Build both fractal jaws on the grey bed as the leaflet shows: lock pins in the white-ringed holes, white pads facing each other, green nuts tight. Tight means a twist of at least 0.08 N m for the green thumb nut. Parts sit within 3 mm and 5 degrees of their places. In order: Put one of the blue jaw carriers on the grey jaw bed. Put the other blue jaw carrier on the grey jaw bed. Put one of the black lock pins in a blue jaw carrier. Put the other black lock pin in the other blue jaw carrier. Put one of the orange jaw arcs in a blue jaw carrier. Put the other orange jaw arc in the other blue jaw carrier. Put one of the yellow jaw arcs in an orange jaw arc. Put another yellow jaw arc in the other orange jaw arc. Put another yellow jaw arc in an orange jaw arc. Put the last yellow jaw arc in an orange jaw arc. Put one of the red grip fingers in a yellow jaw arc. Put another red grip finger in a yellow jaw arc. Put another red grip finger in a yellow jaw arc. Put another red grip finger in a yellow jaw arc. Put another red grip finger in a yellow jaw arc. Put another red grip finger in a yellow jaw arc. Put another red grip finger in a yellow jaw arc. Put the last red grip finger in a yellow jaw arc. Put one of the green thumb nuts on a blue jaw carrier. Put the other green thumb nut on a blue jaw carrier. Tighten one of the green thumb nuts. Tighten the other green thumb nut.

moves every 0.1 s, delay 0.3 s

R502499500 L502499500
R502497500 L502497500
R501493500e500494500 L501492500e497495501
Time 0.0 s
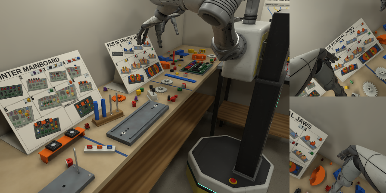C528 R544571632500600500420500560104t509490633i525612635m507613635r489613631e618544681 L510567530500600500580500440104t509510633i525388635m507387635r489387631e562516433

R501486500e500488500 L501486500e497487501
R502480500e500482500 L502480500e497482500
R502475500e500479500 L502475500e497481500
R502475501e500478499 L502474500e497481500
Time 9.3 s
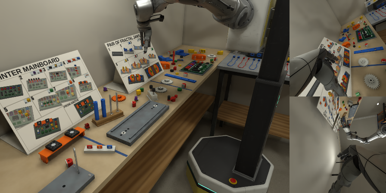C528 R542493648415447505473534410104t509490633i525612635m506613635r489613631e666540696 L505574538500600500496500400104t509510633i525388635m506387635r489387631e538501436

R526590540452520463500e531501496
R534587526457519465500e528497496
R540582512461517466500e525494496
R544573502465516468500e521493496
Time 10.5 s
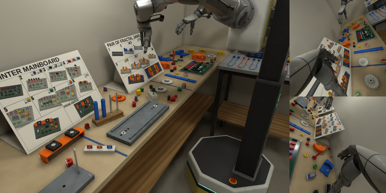C528 R582584674483598513408489463104t509490633i525612635m506613635r489613631e699540691 L505575538500600500496500400104t509510633i525388635m506387635r489387631e538501436

R509504495496501495500
R504501498499500498500
hold
hold
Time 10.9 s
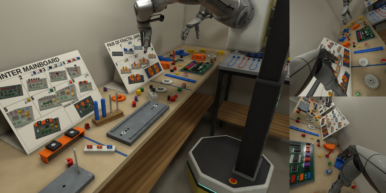C528 R591589669499600500405499469104t509490633i525612635m506613635r489613631e702537691 L505574538500600500496500400104t509510633i525388635m506387635r489387631e538501436

hold
hold
hold
R501498499
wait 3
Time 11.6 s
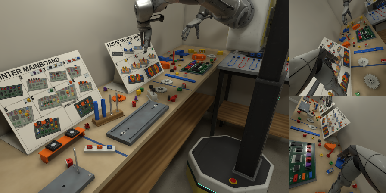C528 R592590669500600500405500469104t509490633i525612635m506613635r489613631e702537691 L505574538500600500496500400104t509510633i525388635m506387635r489387631e538501436

hold
Rr499489501
Rr499455493
Ri501500500r500437468
Rr501448444
Rr502477451
hold
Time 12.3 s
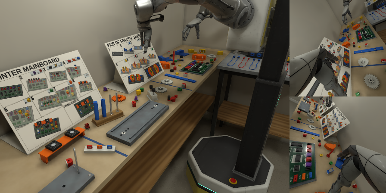C528 R592589669500600500405500469104t509490633i525612635m506613635r488594632e702537691 L505574538500600500496500400104t509510633i525388635m506387635r489387631e538501436

Rr500501492
hold
Rr500500499
Lr499511501
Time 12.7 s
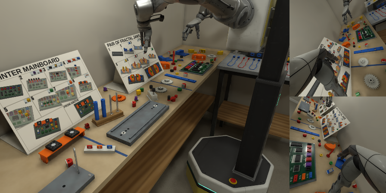C528 R592589669500600500405500469104t509490633i526612635m506613635r489543574e702537691 L505574538500600500496500400104t509510633i525388635m506387635r489387631e538501436

Lr499545493
Li501500500r500563468
Lr501552444
Lr502523451
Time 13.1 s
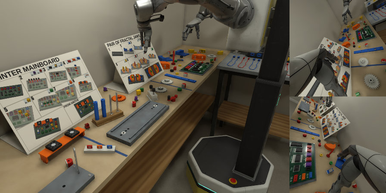C528 R592589669500600500405500469104t509490633i526612635m506613635r489543571e702537691 L505574538500600500496500400104t509510633i525388635m506387635r488390632e538501436

hold
Lr500500492
R501499500t500502501i500499500
R498499512500497500500t501506501i500496501m500496500 L501489499
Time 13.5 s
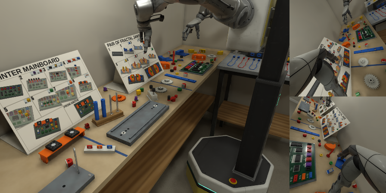C528 R592589669500600500405500469104t509490633i526612635m506613635r489543571e702537691 L505574538500600500496500400104t509510633i526388635m506387635r489457576e538501436

R493499530500491500500t501505500i500494500m500495500 L501473499t500498501i500501500
R490500546500486500500t500503500i500495500m500495500e480506506 L501460500t501494501i500504501m500504500
R488501555500484500500m500496500 L502455501t501495501i500506501m500505500
R486503557500483500500 L504457509500499499500t500497500i500505500m500505500
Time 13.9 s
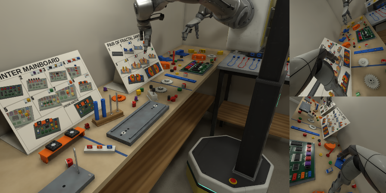C528 R591589672500600500406500466101t509493634i526609636m506610635r489543571e702537691 L505571537500600500496500400104t509510633i526388635m506387635r489457572e539500436

R486507555500482500500 L506462522500498499500m500504500
R486516552501483500500t499501500i500497500m500497500r500500499 L509475536500496499500
R487525549501485500500t500515502i499490501m500490500r500500497 L511489547500495500500
R490532542501487499500t500501500i500501500m501500500r501500500 L513497555500494500500t499499500i500503500m500503500r500499499
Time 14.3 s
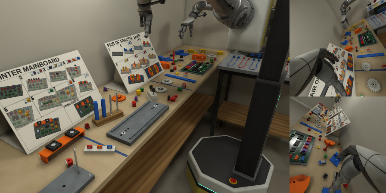C528 R586591695500600499417499445093t510496635i526605635m506606635r489543571e692540693 L506554540500600500497500400096t509505634i526395636m506393635r489457572e542493436

R493537534501489499500t500498499i500504500m500504500r500500501 L515499559500494500500t500484502i499510501m500510500r500499497
R496534524502493499500 L517499559501495500500t500499500i500499500m500499500r501500500
R499528514502496500500m500502500 L517499558501495500500t500502499i500496500m500496500r500500501
R501520506502498500500 L516499556501495501500
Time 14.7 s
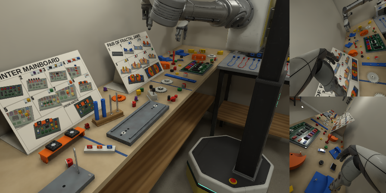C528 R580602714500600498430498428084t510501635i525602636m507602635r489543570e674549695 L510549560500600499505499400091t510504634i526397635m506396635r489456571e522518448

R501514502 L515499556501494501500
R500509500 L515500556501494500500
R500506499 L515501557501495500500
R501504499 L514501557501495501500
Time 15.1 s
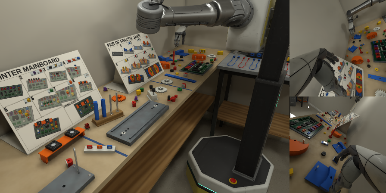C528 R579613720500600499435499424092t510497634i525605636m507605635r489543571e665554693 L516549585500600499512499401092t510503634i525395636m506395635r489456571e507529474

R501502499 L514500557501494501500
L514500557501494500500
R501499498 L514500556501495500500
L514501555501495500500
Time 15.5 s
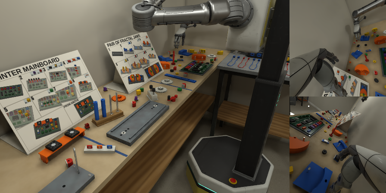C528 R579616720500600500435500424092t510497634i525605636m507605635r489543571e664556693 L522549610500600499520499402092t510503634i525395636m506395635r489456571e502532502

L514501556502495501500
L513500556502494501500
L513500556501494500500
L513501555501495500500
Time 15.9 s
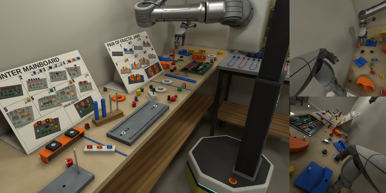C528 R579616720500600500435500424092t510497634i525605636m507605635r489543571e664556693 L528549634501600498528498404092t510503634i525395636m506395635r489456571e504531529

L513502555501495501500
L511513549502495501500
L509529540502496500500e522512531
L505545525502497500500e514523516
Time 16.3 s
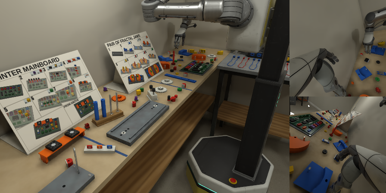C528 R579616720500600500435500424092t510497634i525605636m507605635r489543571e664556693 L534549658501600498536498407092t510503634i525395636m506395635r489456571e512529552

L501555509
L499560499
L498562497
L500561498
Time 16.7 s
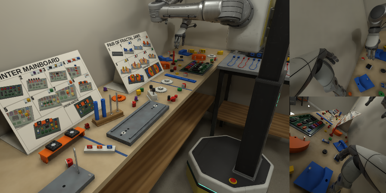C528 R579616720500600500435500424092t510497634i525605636m507605635r489543571e664556693 L538562674500600499541499409092t510503634i525395636m506395635r489456571e521531566

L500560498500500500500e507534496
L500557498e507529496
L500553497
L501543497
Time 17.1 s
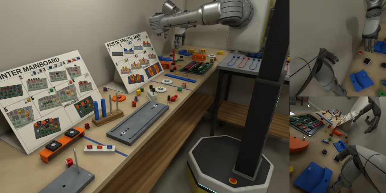C528 R579616720500600500435500424092t510497634i525605636m507605635r489543571e664556693 L537588673500600500541499409092t510503634i525395636m506395635r489456571e523547564

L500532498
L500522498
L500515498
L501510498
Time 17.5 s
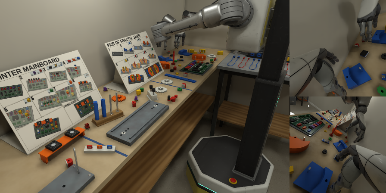C528 R579616720500600500435500424092t510497634i525605636m507605635r489543571e664556693 L537608673500600499541499409092t510503634i525395636m506395635r489456571e526559562

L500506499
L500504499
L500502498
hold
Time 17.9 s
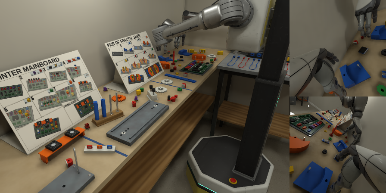C528 R579616720500600500435500424092t510497634i525605636m507605635r489543571e664556693 L537615673500600499541499409092t510503634i525395636m506395635r489456571e527563562

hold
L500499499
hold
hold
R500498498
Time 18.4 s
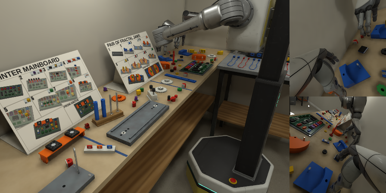C528 R579616720500600500435500424092t510497634i525605636m507605635r489543571e664556693 L537616673500600500541500409092t510503634i525395636m506395635r489456571e528564562

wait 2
R501496498
R505485500 L501499500500502500500
R510474502 L502499502500504500500
R517480506e509487504 L503498502501504500500
R522495508 L503498501501503500500
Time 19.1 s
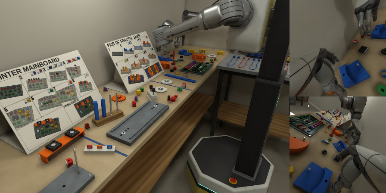C528 R579615720500600500435500424092t510497634i525605636m507605635r489543571e664556693 L537616673500600500540499409092t510503634i525395636m506395635r489456571e528564562

R518507506 L501499501500502500500
R509512502
R502512499 L500499500500501500500
R500509499
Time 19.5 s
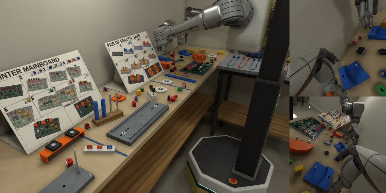C528 R586610723500600500435500424092t510497634i525605636m507605635r489543571e670551694 L538616675500600500536500407092t510503634i525395636m506395635r489456571e528564562

R501505499
R501503498 L501499498
R501502498
hold
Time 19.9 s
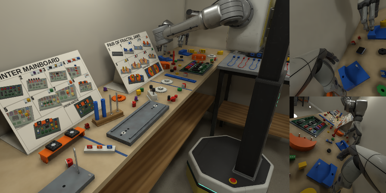C528 R587615724500600499435500424092t510497634i525605636m507605635r489543571e670553694 L538616675500600500534499406092t510503634i525395636m506395635r489456571e528563563

R500500499
hold
hold
hold
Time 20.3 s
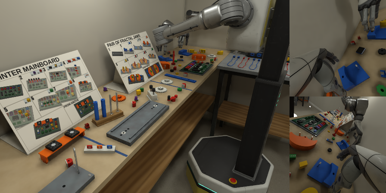C528 R588616724500600500435500424092t510497634i525605636m507605635r489543571e670554693 L538616675500600500534500406092t510503634i525395636m506395635r489456571e528563563

hold
hold
L499498497
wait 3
R499506498 L500507499
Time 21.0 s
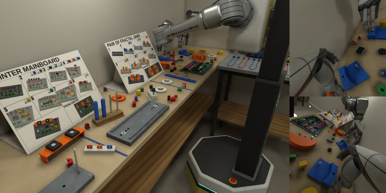C528 R588616724500600500435500424092t510497634i525605636m507605635r489543571e670554693 L538616675500600500534500406092t510503634i525395636m506395635r489456571e528563563

R499514498 L499515499
R499519498 L499520498
R500519499 L500520498
R501518499 L501518498e506507502
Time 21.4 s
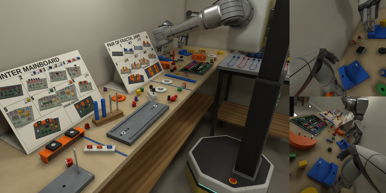C528 R587618724500600500435500424092t510497634i525605636m507605635r489543571e670555693 L538618675500600500534500406092t510503634i525395636m506395635r489456571e528564562

R501515498t500501500i500499500m500498500 L501515498t500499500i500501500m500502500
R500509498t501504500i500496500m500495500 L500508499t501496500i500504500m500505500
R500503498i500496500 L501504498i500504500
Rt501503500i500496500m500495500 Lt501497500i500504500m500505500
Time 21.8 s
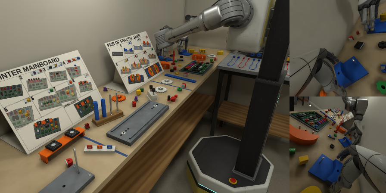C528 R587626724500600499435499424092t510497634i525605636m507605635r489543571e668559692 L537626675500600499534499406092t510503634i525395636m506395635r489456571e530568562

Rt501504500i500496500m500495500 Lt501496500i500504500m500505500
Ri500496500m500495500 Li500504500m500505500
Rt501504500i500496500m500495500 L500499499t501496500i500504500m500505500
Rt500499500i500496500m500501500 Lt500501500i500504500m501500500
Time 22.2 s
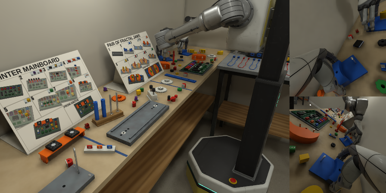C528 R587628724500600500435500424082t511502634i525600636m507599635r489543571e667560691 L538628675500600500534500406082t511498634i525400636m506400635r489456571e531569562

Rt500501500i500501500m500499500 Lt500494500i500502500m500503500
Rt501516500i500494500m500492499r500500499 Lt501476499i499509500m500511499r500500498
Rt502534497i499486500m500484498r500500497 Lt503460495i499517499m499518497r500500497
R500496498t503544493i499478499m499479496 L500496499t503457493i499521499m500521496r500500497
R500491498t503542493m499478496r500500497 L500490499t503456492i499523498m500524495r500500497
